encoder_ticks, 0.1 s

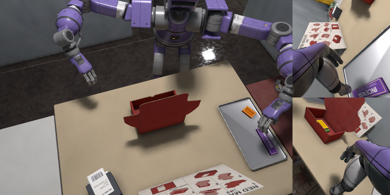R joints 71 105 -34 101 130 -66 -49, 413 -429 973, 0 0 -100, 69 72 0, 75, tips 15 2 124, 21 91 125, 4 91 125, -13 93 122. L joints 139 75 -105 79 120 -51 -73, 599 437 936, 39 18 -90, -51 86 -5, 60, tips 15 -9 125, 21 -85 125, 4 -84 125, -12 -85 121. Torso joints 319. Base. Camera 1065 -63 1889, -51 -6 -86, -9 100 -2
2858,3247,1659,3197,3527,1297,1488,75,15,2,124,21,91,125,4,91,125,-13,93,122,3635,2899,850,2942,3411,1469,1215,60,15,-9,125,21,-85,125,4,-84,125,-12,-85,121,319,0,0,2048

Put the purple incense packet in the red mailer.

2858,3247,1659,3197,3526,1296,1488,75,15,2,124,21,91,125,4,91,125,-13,92,122,3544,2828,897,2735,3555,1382,964,60,15,-9,125,22,-84,125,3,-84,126,-12,-85,121,319,0,0,2048
